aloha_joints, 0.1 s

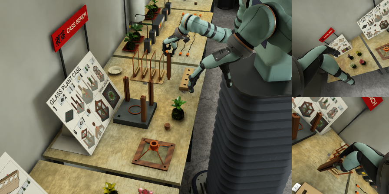R joints -8 22 1 129 40 -105 62, 350 -332 208, 0 1 -100, 93 -36 -1, 7, tips 14 26 104, 13 53 105, 5 37 53. L joints -17 98 45 119 121 -93 59, 352 406 538, 0 0 -100, -100 0 0, 81, tips 13 10 103, 18 -89 104, 3 -89 105. Torso joints 428. Base. Camera 560 1046 1007, -5 -79 -61, -100 8 -2
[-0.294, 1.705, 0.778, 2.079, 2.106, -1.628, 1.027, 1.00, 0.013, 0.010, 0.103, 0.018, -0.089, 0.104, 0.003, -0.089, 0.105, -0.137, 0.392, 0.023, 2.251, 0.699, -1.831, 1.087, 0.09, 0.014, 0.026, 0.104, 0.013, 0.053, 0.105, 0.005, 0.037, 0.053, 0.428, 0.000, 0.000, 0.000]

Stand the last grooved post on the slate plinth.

[-0.294, 1.705, 0.778, 2.078, 2.107, -1.627, 1.026, 1.00, 0.013, 0.010, 0.103, 0.018, -0.089, 0.104, 0.003, -0.089, 0.105, 0.007, 0.318, -0.061, 2.156, 0.628, -1.894, 1.140, 0.00, 0.015, 0.038, 0.101, 0.015, 0.041, 0.101, 0.005, 0.037, 0.053, 0.428, 0.000, 0.000, 0.000]
